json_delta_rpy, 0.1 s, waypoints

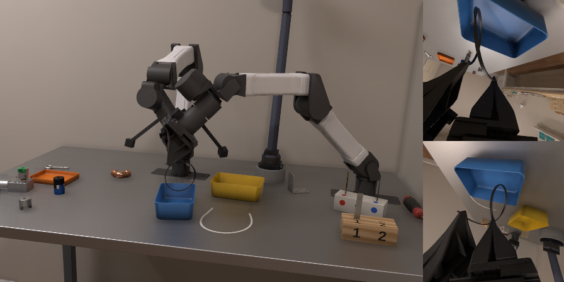R 320 -216 128, 17 63 -75, -85 -30 -44, 0. L 376 -211 137, 30 -65 -70, 88 47 -6, 0. Camera 1321 158 434, -94 -26 -23, -28 96 3

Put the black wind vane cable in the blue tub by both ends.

{"right": {"position": {"x": 9.6, "y": 2.7, "z": -40.0}, "rotation": {"roll": -0.9, "pitch": 0.4, "yaw": -2.9}}, "left": {"position": {"x": 9.6, "y": 2.7, "z": -45.0}, "rotation": {"roll": -1.5, "pitch": -0.7, "yaw": -0.2}}}
